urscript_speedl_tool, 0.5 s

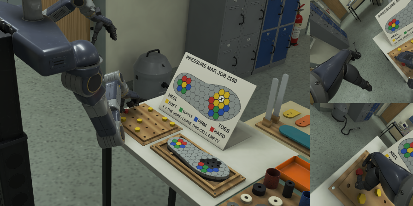R -74 971 1632, 1 100 0, 56 0 83, 19, tips 17 23 107, 17 71 108, 7 43 74, -10 41 66, -21 39 59. L -192 676 1751, 0 100 0, -76 0 -64, 96, tips 15 12 123, 21 -106 124, 4 -106 125, -13 -107 122, -28 -104 102. Base. Camera 1846, 3 49 87, 100 -6 0

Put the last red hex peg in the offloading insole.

speedl(in_tool([0.001, -0.001, 0.010, 0.00, 0.01, -0.03]), a=5) # right
rq_move(231) # right
set_thumb([0.000, 0.003, 0.000]) # right
set_index([0.002, -0.013, 0.000]) # right
set_middle([0.000, 0.000, 0.000]) # right
set_ring([0.000, 0.000, 0.000]) # right
set_little([0.000, 0.000, 0.000]) # right
speedl(in_tool([0.000, 0.000, 0.000, 0.00, 0.00, 0.00]), a=5) # left
rq_move(0) # left
set_thumb([0.000, 0.000, 0.000]) # left
set_index([0.000, 0.000, 0.000]) # left
set_middle([0.000, 0.000, 0.000]) # left
set_ring([0.000, 0.000, 0.000]) # left
set_little([0.000, 0.000, 0.000]) # left
set_base([0.000, 0.000, 0.000])
